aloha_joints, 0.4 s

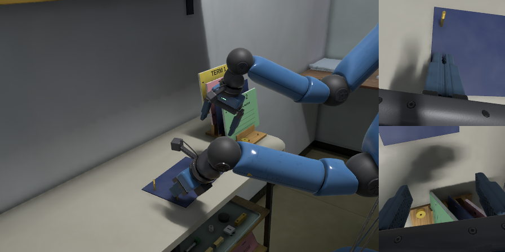R joints -36 38 80 -17 -104 126, 603 85 926, 35 -9 -93, 93 -9 36, 94. L joints 23 12 95 27 -72 142, 624 343 836, 67 -18 -72, -26 -97 0, 4. Torso joints 617. Base. Camera 261 955 1336, 42 -81 -41, -90 -43 -5
[0.403, 0.214, 1.666, 0.466, -1.258, 2.479, 0.04, -0.624, 0.660, 1.402, -0.290, -1.812, 2.199, 1.00, 0.617, 0.000, 0.000, 0.000]

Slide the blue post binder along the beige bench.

[0.500, 0.229, 1.644, 0.520, -1.295, 2.390, 0.00, -0.624, 0.661, 1.400, -0.291, -1.811, 2.199, 1.00, 0.617, 0.000, 0.000, 0.000]
